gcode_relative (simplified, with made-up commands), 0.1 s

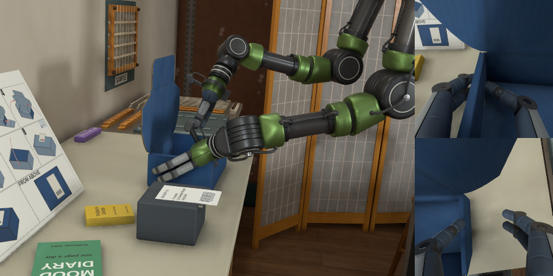R 590 11 898, 36 -6 -93, -2 -100 6, 66, tips 0 -43 145, 12 40 146, -12 41 146. L 629 273 834, 86 10 -50, 3 -99 -14, 4, tips 0 8 138, 12 -14 145, -12 -13 143. Base. Camera 377 1386 1209, 13 -96 -24, -99 -14 6

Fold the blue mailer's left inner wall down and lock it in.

T1 G91 G1 X0.3 Y0.2 Z-0.2 A0.0 B0.0 C0.0 S50.9
T2 G91 G1 X0.0 Y0.2 Z0.7 A-0.1 B0.9 C-0.1 S8.2
T2 M100 (thumb) 0.0 1.3 0.3
T2 M100 (index) 0.0 -1.5 0.2
T2 M100 (middle) 0.0 -1.4 0.2
